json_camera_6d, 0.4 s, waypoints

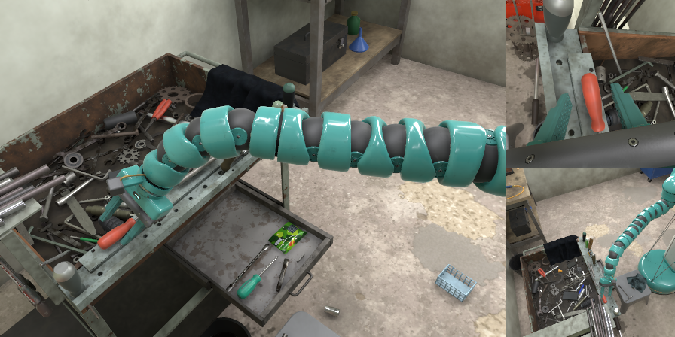R -269 116 814, -62 67 41, -69 -71 13, 52. Camera 1136, -8 -72 -69
{"arm": {"position": [-0.269, 0.116, 0.814], "rotation": [-0.379, 0.196, -0.905, -0.687, -0.715, 0.133], "gripper": 0.052}}

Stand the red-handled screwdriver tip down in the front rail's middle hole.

{"arm": {"position": [-0.280, 0.130, 0.834], "rotation": [-0.382, 0.203, -0.902, -0.684, -0.718, 0.128], "gripper": 0.040}}
